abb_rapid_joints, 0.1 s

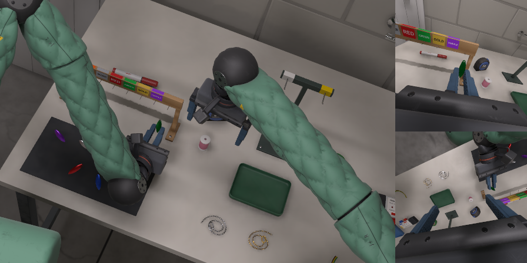R joints 124 48 -96 116 -62 97 -111, 619 -173 308, 0 0 -100, 0 100 0, 110. L joints 129 5 -132 133 -141 93 146, 658 -27 107, 96 13 -25, 13 -99 1, 13. Torso joints 459. Camera -136 -308 1444, 53 12 -84, 45 -88 16
T_ROB_R: MoveAbsJ [123.6,47.5,-95.8,115.6,-61.7,97.4,-111.3], vmax, fine, tool0;
T_ROB_R: g_MoveTo 110.0;
T_ROB_L: MoveAbsJ [129.0,5.5,-132.3,133.0,-140.6,93.3,145.8], vmax, fine, tool0;
T_ROB_L: g_MoveTo 12.5;
Set_torso [459.4];

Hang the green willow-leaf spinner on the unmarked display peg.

T_ROB_R: MoveAbsJ [123.6,47.5,-95.8,115.6,-61.7,97.4,-111.2], vmax, fine, tool0;
T_ROB_L: MoveAbsJ [128.4,3.7,-134.4,131.3,-143.5,95.7,146.6], vmax, fine, tool0;
T_ROB_L: g_MoveTo 9.3;
